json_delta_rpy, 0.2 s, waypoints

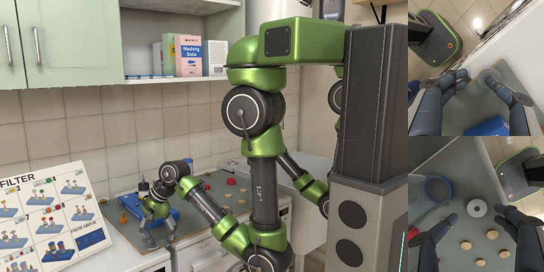R 431 -168 62, 0 0 -100, -91 41 0, 64, tips 0 -41 145, 12 40 147, -12 40 147. L 366 342 31, -3 -4 -100, 71 70 -5, 31, tips 0 24 145, 12 -23 147, -12 -24 147. Base. Camera -416 737 546, 79 -58 -21, -60 -80 -3

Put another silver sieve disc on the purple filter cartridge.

{"right": {"position": {"x": -0.4, "y": 0.4, "z": -0.5}, "rotation": {"roll": -0.1, "pitch": 0.0, "yaw": 0.0}, "thumb": {"thumb_x": 0.0, "thumb_y": 0.2, "thumb_z": 0.0}, "index": {"index_x": 0.0, "index_y": 0.3, "index_z": 0.0}, "middle": {"middle_x": 0.0, "middle_y": 0.1, "middle_z": -0.8}}, "left": {"position": {"x": -8.0, "y": 36.0, "z": 8.0}, "rotation": {"roll": 0.7, "pitch": 0.2, "yaw": 0.0}, "grip": 0.25, "thumb": {"thumb_x": 0.0, "thumb_y": 0.5, "thumb_z": 0.6}, "index": {"index_x": 0.0, "index_y": -0.3, "index_z": 0.1}, "middle": {"middle_x": 0.0, "middle_y": 0.6, "middle_z": -0.8}}, "base": {"forward": -0.2, "left": 0.1, "turn_left": 0.0}}
